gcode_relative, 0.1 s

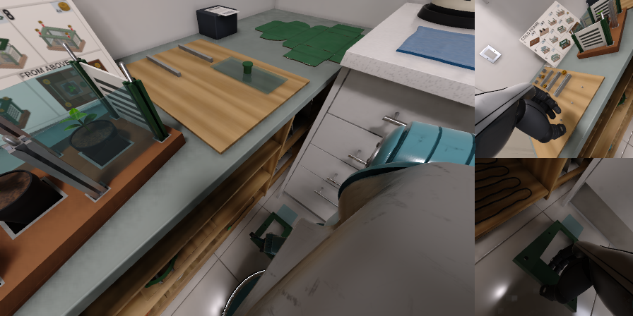R 244 -227 123, 0 44 -90, 0 -90 -44, 31, tips 15 23 125, 24 68 125, 7 69 125. L 380 458 943, 0 1 -100, -96 29 0, 20, tips 15 -30 124, 24 -65 125, 7 -65 125. Base. Head -47 54. Camera 269 -54 1053, 40 -43 -81, -73 -68 0

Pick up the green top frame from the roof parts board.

T1 G91 G1 X0.0 Y0.0 Z0.0 A0.0 B0.0 C0.0 S15.9
T2 G91 G1 X0.0 Y0.0 Z0.0 A0.0 B0.0 C0.0 S20.4
M100 (base) 0.5 -6.8 -0.1
